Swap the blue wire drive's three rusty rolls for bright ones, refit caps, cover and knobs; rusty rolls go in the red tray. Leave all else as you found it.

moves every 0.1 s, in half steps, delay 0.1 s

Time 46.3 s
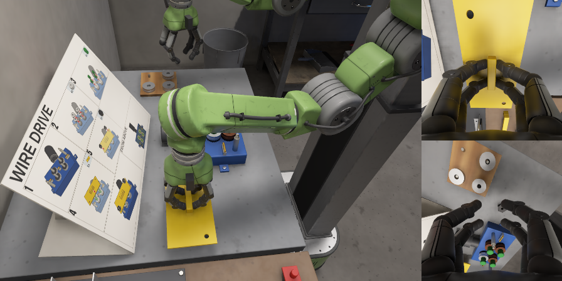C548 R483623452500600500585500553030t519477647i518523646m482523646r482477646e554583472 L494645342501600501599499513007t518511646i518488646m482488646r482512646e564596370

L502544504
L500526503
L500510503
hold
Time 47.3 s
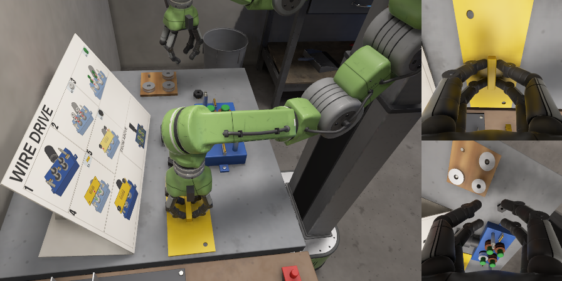C548 R483623452500600500585500553030t519477647i518523646m482523646r482477646e554583472 L494654342499600500599501513010t518513646i518487647m482487647r482513647e566599371

L502500501t500502499i500499499m500499499r500501499
L502488501t500506500i500494500m500494500r500506500
L502474501t500511501i500489500m500489500r500512500
L502462501t500508501r500510500
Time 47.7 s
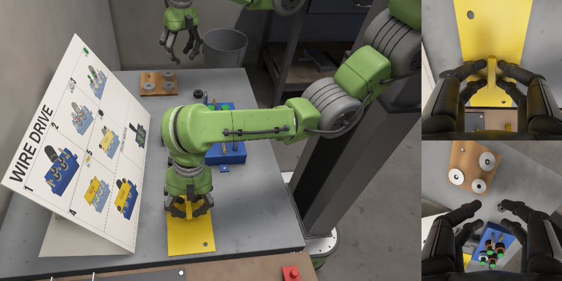C548 R483623452500600500585500553030t519477647i518523646m482523646r482477646e554583472 L494652342500600500599500513018t518518646i518483646m482483646r482517646e565599371

L502452501500504500500i500495500m500494500r500506500
L502432504500516500500
L503416510500530500500t500501500
L507416539501536498500
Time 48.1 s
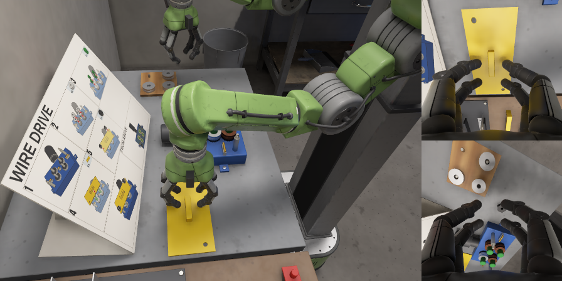C548 R483623452500600500585500553030t519477647i518523646m482523646r482477646e554583472 L494640343499600500600501504032t518524646i518476646m482475646r482525646e565596371

L510432573500536497500
L513460597500536497500
L515486611501536498500
L516500616501538498500
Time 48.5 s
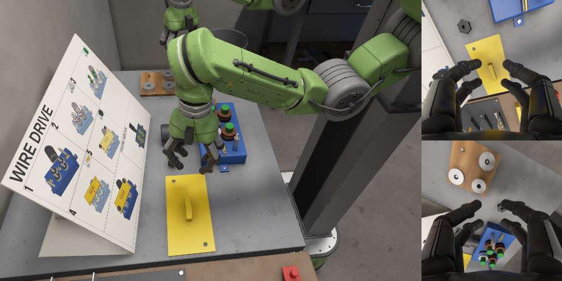C548 R483623452500600500585500553030t519477647i518523646m482523646r482477646e554583472 L496628359500600500597500477033t518524646i518476646m482475646r482525646e567590375

L516502616501538498500
L514502615503536500500
L516502614503536500500
L517502612503536500500
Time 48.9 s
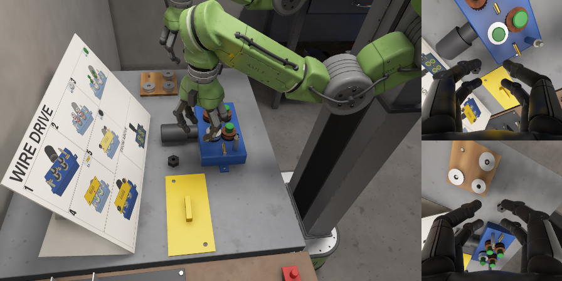C548 R483623452500600500585500553030t519477647i518523646m482523646r482477646e554583472 L499628384500600500587500452033t518524646i518476646m482475646r482525646e572591380

L515500608502536501500
L513500590502536501500
L510500566501534498500
L506502536501522498500
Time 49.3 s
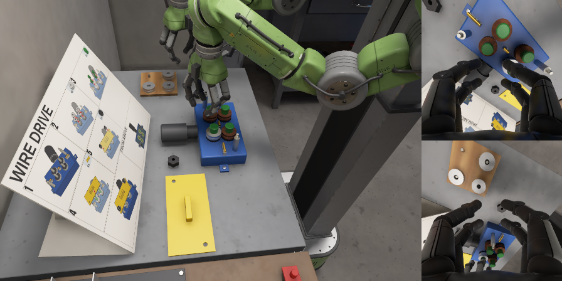C548 R483623452500600500585500553030t519477647i518523646m482523646r482477646e554583472 L502628405500600499571500430033t518524646i518476646m482475646r482525646e572591384

L504500512
hold
hold
L503506500
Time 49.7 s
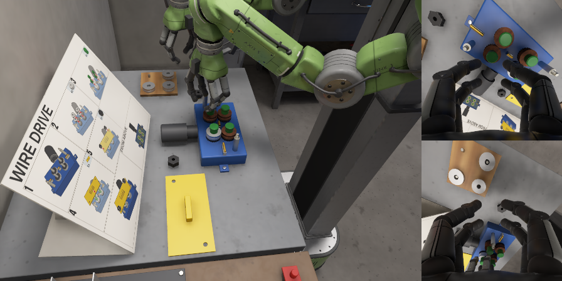C548 R483623452500600500585500553030t519477647i518523646m482523646r482477646e554583472 L502629408500600500567500426033t518524646i518476646m482475646r482525646e572591385

L502516501
L502522501502500501500e504508498
L503528500e507508497
L503530500
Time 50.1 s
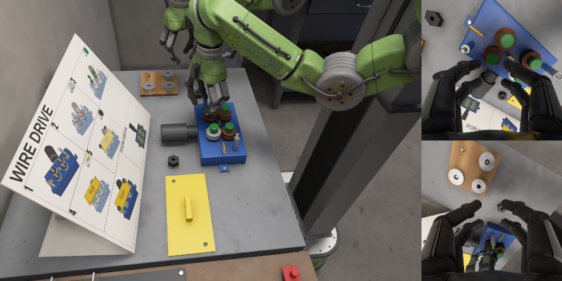C548 R483623452500600500585500553030t519477647i518523646m482523646r482477646e554583472 L502632408500600500567500426033t518525646i518476646m482475646r482525646e572593385

L503528500
L501522498
L501516498
L502508501
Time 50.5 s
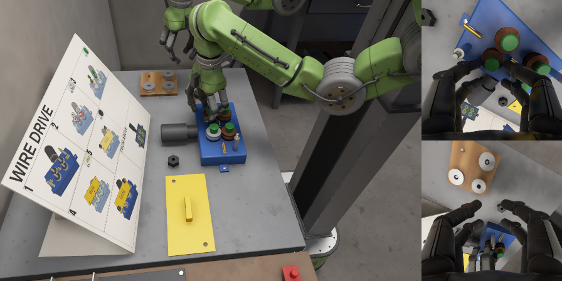C548 R483623452500600500585500553030t519477647i518523646m482523646r482477646e554583472 L503639408500600501567500426033t518525646i518476646m482475646r482525646e573595384

hold
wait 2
Rt500502500i500498500m500498500r500502500 L501498498t500498500i500502500m500502500r500498500
Rt500506498i500493498m500493498r500507498 L501498498500498500500t500495500i500504500m500504500r500496500
Rt500502500i500499500m500499500r500501501 Li500504500
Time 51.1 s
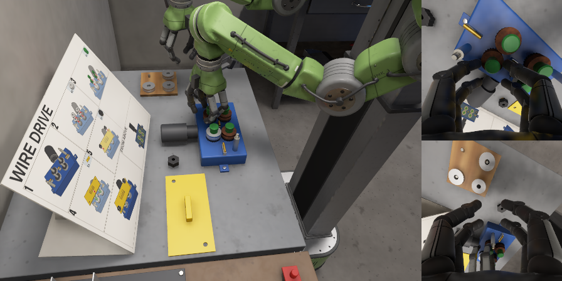C548 R483623452500600500585500553029t519477647i518522646m482523646r482477646e554583472 L502639408500600501567501426032t518524646i518476646m482476646r482524646e574596384

Rt500506498i500492498m500492498r500507498 Lt500496500i500504500m500504500r500496500
Rt500498501i500502501m500502501r500498501 Lt500496500i500504500m500504500r500496500
Lt500495500i500504500m500504500r500496500
Lt500501500i500504500m500504500r500496500
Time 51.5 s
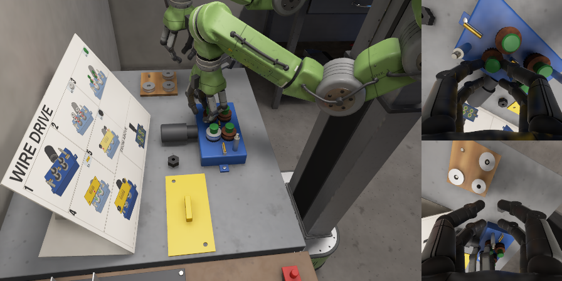C548 R483623452500600500585500553019t519482645i518517645m482517645r482483645e554583472 L502639408500600501568500426022t518519647i518481646m482480646r482520646e573596384

Li500499500m500504500r500496500
Lm500504501r500496501
Lm500504501r500496501
Lm500505500r500495500
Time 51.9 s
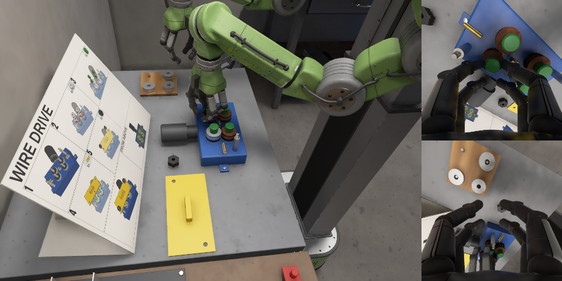C548 R483623452500600500585500553025t519479647i518520646m482521646r482479646e554583472 L502639408500600501568500426022t518520647i518481647m482485646r482515647e573596384

Lt500493498i500510497m500509496r500491496
Lt500480492i500528488m500525486r500475486
Lt500499500i500501500m500501500r500499500
Lt500488495i500518492m500514494r500486494
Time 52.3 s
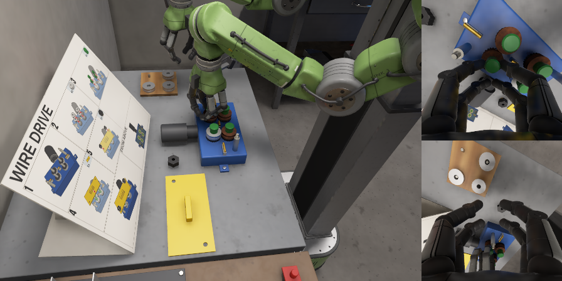C548 R483623452500600500585500553026t519479647i518520646m482521646r482479646e554583472 L502639408500600501568500426017t518517646i518484646m482494644r482506644e573596384

Lt500477488i500533481m500528482r500471482
L503488500t500469482i500542472m500538471r500462471
L502476501m500536472r500464472
L503472500i500540474m500537472r500464472
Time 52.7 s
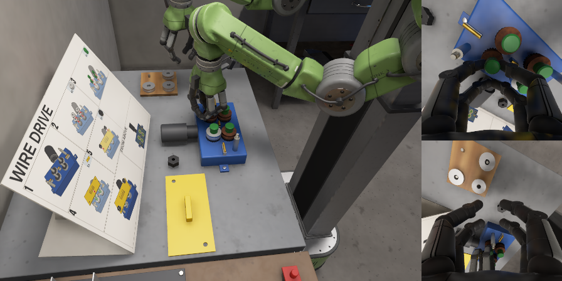C548 R483623452500600500585500553026t519479647i518520646m482521646r482479646e554583472 L502639408500600500568501426013t518515645i518486645m482495644r482505644e573596384

R505498496500506500500 L502472497t500472484
R512500479500540500500e505498496 L499460480e494490501
R522502462500578500500 L495452458t500472485i500541473
R533506443500596500500 L488464423
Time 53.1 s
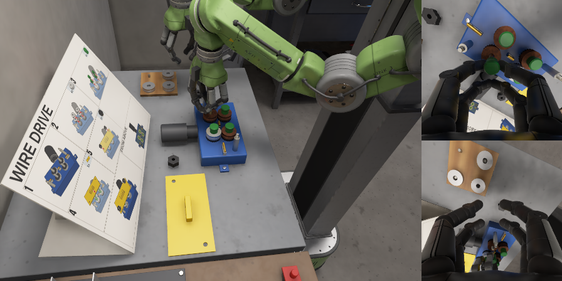C548 R484623450500600500591500542026t519479647i518520646m482521646r482479646e555583472 L502631406500600501568501426012t519514644i518486645m482495644r482505644e573593384

R542506427500598500500 L483486392
R546506417500598500500 L480498379
R547506416500598500500 L480500376498502499500
R547506416498598499500 L480500379
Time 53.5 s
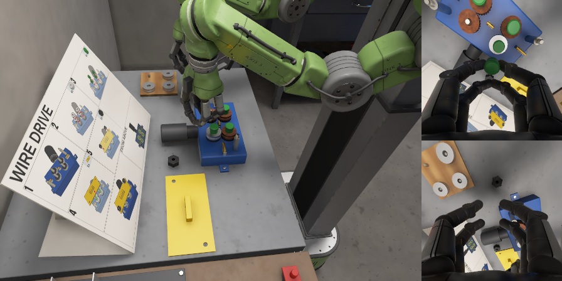C548 R492625435500600501596501471026t519479647i518520646m482521646r482479646e557588469 L498627385500600501568501426012t519514645i518486645m482495644r482505644e571590381

R546508417498598499500 L483498388
R545516422498600499500 L487498410
R542526429498594499500 L492498435e493462485
R529542455498564499500 L496498468
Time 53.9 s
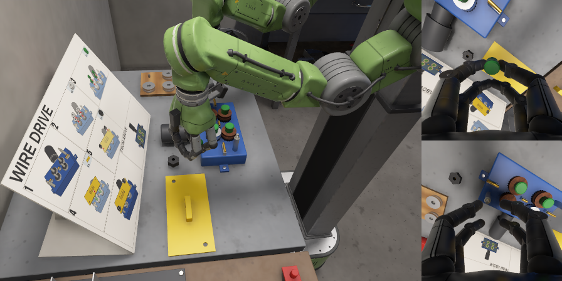C548 R502627417500600501550501413026t519479647i518520646m482521646r482479646e557592463 L494627362501600502567501426012t519514645i518486645m482495644r482505644e566588375

R514554483497534500500
R504550498497514500500
R500536503 L500498503
R500530503 L500498503499500502500
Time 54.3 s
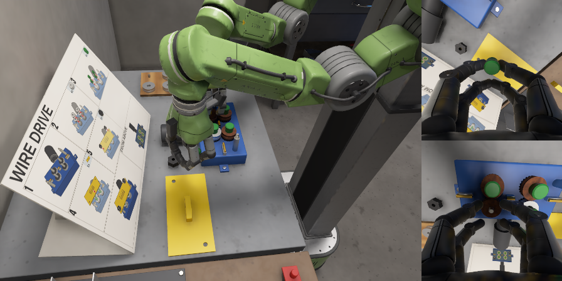C548 R506638410500600501520501402026t519479647i518521646m482521646r482479646e557600461 L494627357500600501567500426012t519514645i518486645m482495644r482505644e566583375

R502528501 L502498501
R502516501
Ri500502501
Ri500503501
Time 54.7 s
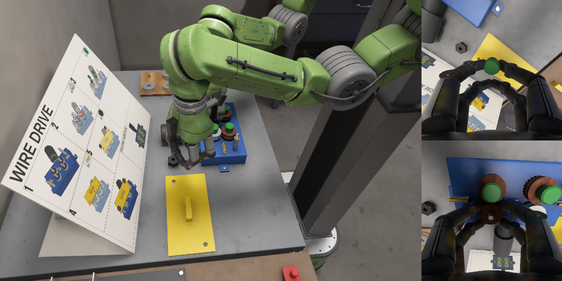C548 R505643410500600500520500402024t519478647i518518645m482521646r482479646e558602462 L494627357500600500567500426012t519514645i518486645m482495644r482505644e566583375

Ri500504501
Rt500501500i500504502
Ri500505502
hold
Rt499501499i500506502 L499500502
hold
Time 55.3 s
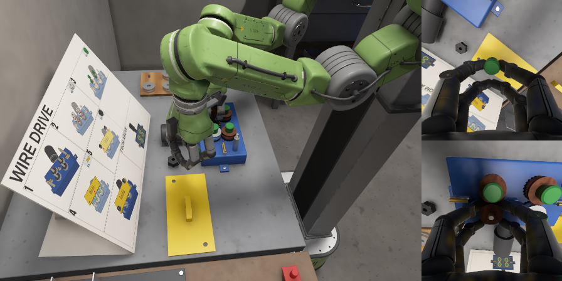C548 R505643410500600499520499402024t519479647i518519646m482521646r482479646e558602462 L494627357500600500567500426012t519514645i518486645m482495644r482505644e566584375

hold
Rt500502500i500507503
hold
Rt500499500i500504501m500496500r500504500
Ri500502500
Rm500496500r500504500
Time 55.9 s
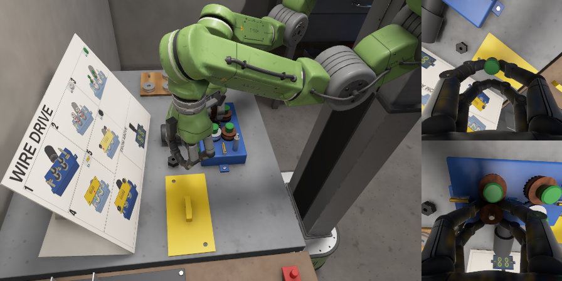C548 R505643411500600499520499402024t518479647i518519646m482520646r482480646e558602462 L493627357500600500567500426012t519514645i518486645m482495644r482505644e566584375

Ri500502501m500495500r500499500
R502504504m500499500r500501500 L502498501
Rt500514495i500483494m500481492r500520492
Rt500527488i500466482m500464479r500538479
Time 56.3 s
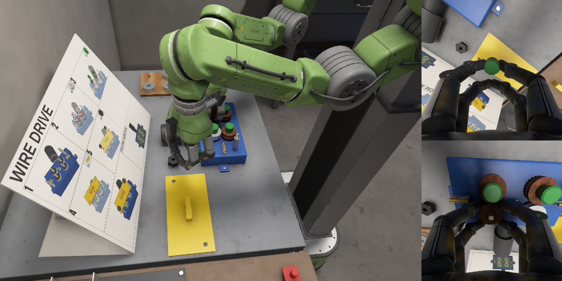C548 R505643410500600499520499402025t518478646i518519645m482517647r482481647e558602462 L493627357500600500567500426012t519514645i518486645m482495644r482505644e566584375

Rt500534481i500455469m500455467r500546467
Ri500456470m500458469r500544469
Ri500457472r500543470
R503492502t499530483m500459470
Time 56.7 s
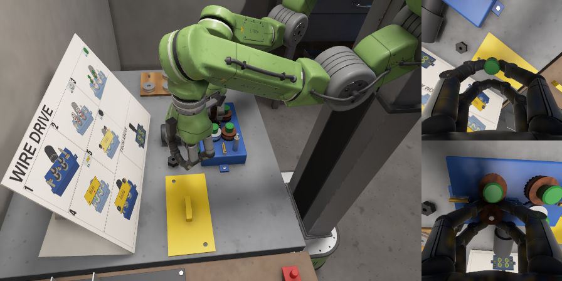C548 R505643410500600500520500402019t520483645i518517645m482513645r482486645e558602462 L493627357500600500567500426012t519514645i518486645m482495644r482505644e566584375

R503476502i500456471
R503460502
R502454504
R493448517500500503500
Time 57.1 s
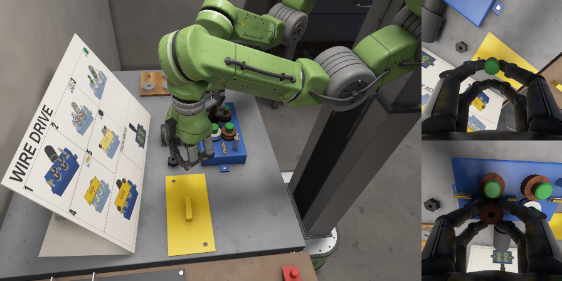C548 R505637410500600500520500402019t520483644i518518645m482512645r482486645e558601462 L493627357500600500567500426012t519514645i518486645m482495644r482505644e566584375

R476440537501500506500
R455452561500502510500
R436476584500504514500
R427494598499506519500
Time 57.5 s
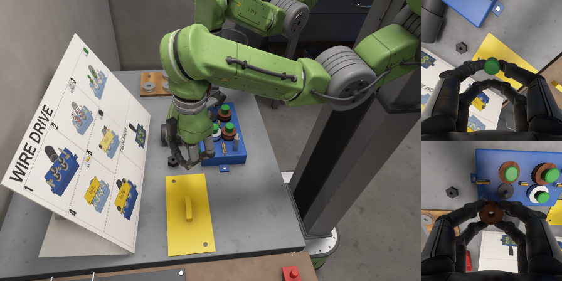C548 R498627420494600500519501402019t520483644i518518645m482511645r482486645e557595464 L494627357500600500567501426012t519514645i518486645m482495644r482505644e566584375

R424500601501506520500
R423500600501506520500i501456470m501461471r501542470
R418500596499506522500
R410502586499506522500
